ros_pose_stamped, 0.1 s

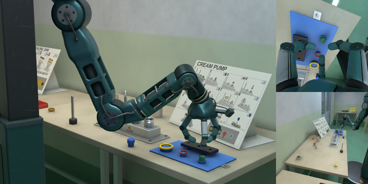R 428 -220 918, 0 0 -100, -100 1 0, 37, tips 0 -28 137, 23 13 137, -23 13 137. Base. Camera -451 -1281 1397, 50 84 -22, 86 -51 0
pose: {position: {x: 0.4280, y: -0.2201, z: 0.9181}, orientation: {x: -0.705, y: 0.709, z: 0.002, w: 0.000}}
gripper: {position: 0.0374}
thumb: {thumb_x: 0.0000, thumb_y: -0.0276, thumb_z: 0.1368}
index: {index_x: 0.0231, index_y: 0.0134, index_z: 0.1367}
middle: {middle_x: -0.0231, middle_y: 0.0133, middle_z: 0.1367}
base: {forward: 0.0000, left: 0.0000, turn_left: 0.000}

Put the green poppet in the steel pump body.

pose: {position: {x: 0.4247, y: -0.2276, z: 0.9170}, orientation: {x: -0.692, y: 0.722, z: 0.002, w: 0.000}}
gripper: {position: 0.0382}
thumb: {thumb_x: 0.0000, thumb_y: -0.0279, thumb_z: 0.1367}
index: {index_x: 0.0233, index_y: 0.0136, index_z: 0.1368}
middle: {middle_x: -0.0233, middle_y: 0.0136, middle_z: 0.1368}
